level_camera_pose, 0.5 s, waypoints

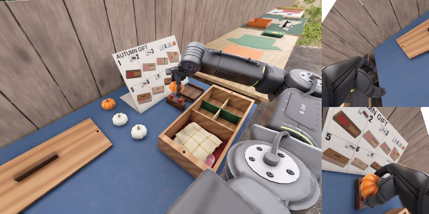R 71 341 507, -1 100 3, -18 -3 98, 63, tips 13 3 105, 20 78 106, 5 79 105, -8 34 48, -18 35 43. L -499 295 -202, 0 100 0, 89 0 -45, 44, tips 13 -11 105, 17 -67 105, 3 -68 105, -11 -68 102, -24 -70 92. Base. Head -40 43. Camera 487, 0 68 73, 100 0 0
R518585377499600503482497598063t500500500i500500500m500500500r500500500l500500500 L375574200500600500589500455044t500500500i500500500m500500500r500500500l500500500 B500500500 E500500

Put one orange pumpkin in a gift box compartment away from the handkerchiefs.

R539585380500600503483497599049t500513500i499494501m500493500l500501499 L375574200500600500589500455045
